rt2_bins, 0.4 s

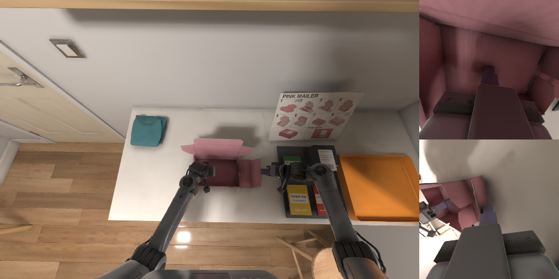R 375 -273 51, 15 57 -81, -3 -81 -58, 0. L 381 -7 17, 15 -26 -95, -5 -96 26, 0. Base. Head 0 69. Camera 216 0 932, 36 0 -93, 0 -100 0

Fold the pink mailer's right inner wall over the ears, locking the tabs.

0 128 132 107 149 126 127 255 128 128 128 128 128 128 254 128 128 128 128 128
